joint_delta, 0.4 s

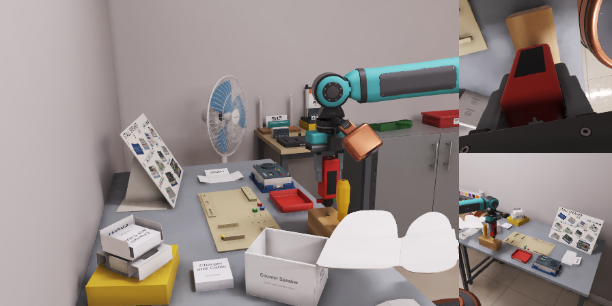R joints 21 -12 107 0 85 -106, 504 -165 181, 0 1 -100, -100 8 0, 42. Camera 998 720 515, -24 -94 -26, -96 26 -4

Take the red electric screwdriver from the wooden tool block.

R506510374500615494490
